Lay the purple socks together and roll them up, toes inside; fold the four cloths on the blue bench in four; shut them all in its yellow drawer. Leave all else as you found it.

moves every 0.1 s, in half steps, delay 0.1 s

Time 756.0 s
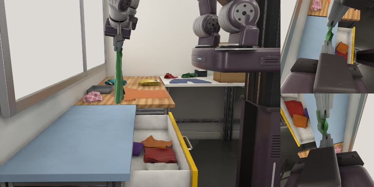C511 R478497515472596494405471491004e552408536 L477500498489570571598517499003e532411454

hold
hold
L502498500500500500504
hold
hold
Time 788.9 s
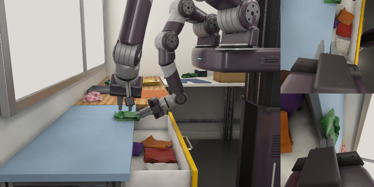C511 R494583531408540501460408500006e532493523 L487549444493578562599511498022e516440420

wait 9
R500498502498500498490
R502492502498500494500
R504486502500500490500
R504478500500500484500
R504472500500500480500
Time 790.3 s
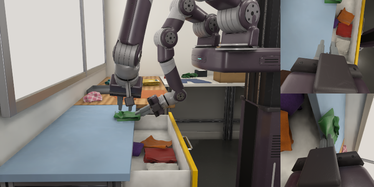C511 R494580531412547500453412501006e530486524 L487549444493578562599511498022e516440420

R504468502500500478500
R502470502498500480500
R502476502498502484500
R502484500500500488500
R502492500500500494500
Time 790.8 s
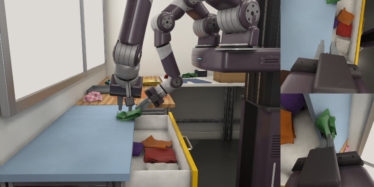C511 R495573531421561500439421501006e527471526 L487549444493578562599511498022e516440420

hold
hold
hold
hold
hold
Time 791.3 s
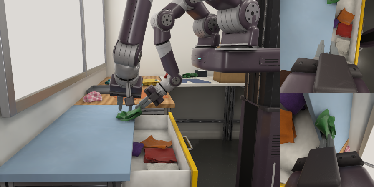C511 R495573531421562500438421501006e527470526 L487549444493578562599511498022e516440420

hold
hold
hold
hold
hold
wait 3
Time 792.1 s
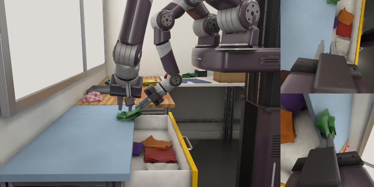C511 R495573531421562500438421502006e527470526 L487549444493578562599511498022e516440420

hold
hold
hold
hold
hold
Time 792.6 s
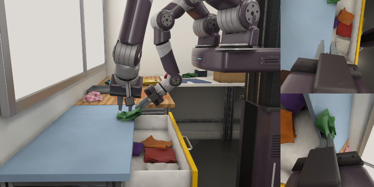C511 R495573531421562500438421501006e527470526 L487549444493578562599511498022e516440420

R502498502
hold
hold
hold
hold
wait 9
